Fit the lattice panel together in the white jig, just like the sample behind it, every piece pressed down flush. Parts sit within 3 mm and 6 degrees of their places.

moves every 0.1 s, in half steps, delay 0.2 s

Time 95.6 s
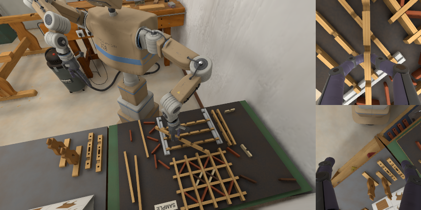C552 R389632404500600500584500445126t500426646i500574647e362548452 L527693348521597491462499408005t500509645i500488646e550597380

L526498630504446500500
L522504626504446500500
L515510612502452500500
L510514583502462498500
L506512553502476500500
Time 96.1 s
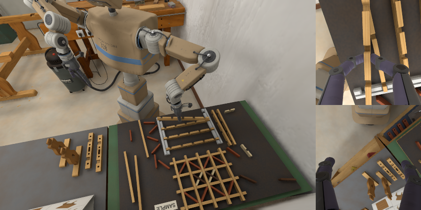C552 R389632404500600500584500445126t500426646i500574647e362548452 L534694380522597501508499400005t500509645i500488646e559595391

L502506526502488500500
hold
hold
hold
hold
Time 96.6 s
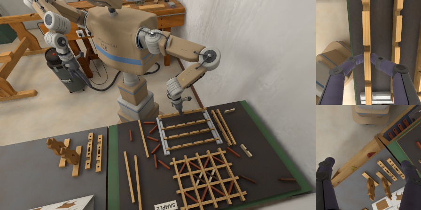C552 R389632404500600500584500445126t500426646i500574647e362548452 L535696387522597505520500402005t500509645i500488646e560595392

hold
L500498502
hold
L500498502
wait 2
L502500500506500500500
L504504500512498501500
L502514500
L500522500t500474485
